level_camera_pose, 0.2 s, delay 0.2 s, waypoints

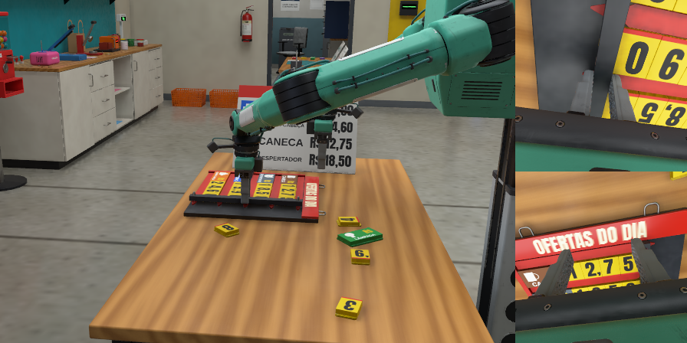R 184 412 1537, 0 100 1, -11 1 -99, 70. L -25 506 1487, 0 100 0, 11 0 99, 19. Base. Camera 1403, 0 28 96, 100 -1 0
R546603634500600501489501401070 L494626622500600500511500599019 B500500500

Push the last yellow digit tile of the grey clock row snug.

R546603634499600501490501401070 L494627622500600500510500599031
